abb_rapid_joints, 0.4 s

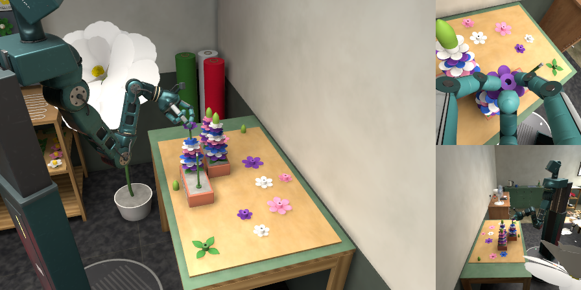R joints -10 17 137 -42 -95 143, 458 -120 1035, 14 -75 -64, -99 -6 -14, 23, tips 0 -20 142, 16 9 156, 19 -11 99. Torso joints 633. Base. Camera -346 -1027 1731, 61 57 -55, 68 -74 -1
MoveAbsJ [-10.2,17.4,137.1,-41.5,-94.8,142.9], vmax, fine, tool0;
g_MoveTo 22.8;
Set_thumb [0.0,-19.8,142.5];
Set_index [15.6,9.0,155.8];
Set_middle [18.5,-10.7,99.1];
Set_torso [632.6];
Set_base [0.0,0.0,0.0];

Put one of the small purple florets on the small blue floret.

MoveAbsJ [-10.1,15.8,136.4,-41.2,-93.1,144.3], vmax, fine, tool0;
g_MoveTo 8.3;
Set_thumb [0.0,-17.6,142.2];
Set_index [10.5,6.1,154.0];
Set_middle [18.6,-10.3,99.1];
Set_base [0.2,0.0,0.0];
